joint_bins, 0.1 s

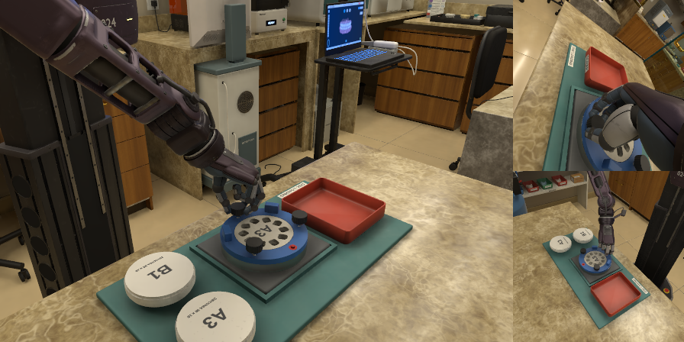R joints 96 49 -141 112 24 -22 71, 444 -155 66, -2 -2 -100, 76 64 -3, 14, tips 14 27 104, 22 53 105, 2 54 104, -8 34 51, -18 34 45. Torso joints 781. Base. Camera 699 -678 427, -34 82 -45, 92 39 0

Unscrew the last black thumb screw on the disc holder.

128 128 128 128 129 129 127 3 127 125 130 129 129 128 128 129 128 128 128 127 128 128 127 128 128 128 128
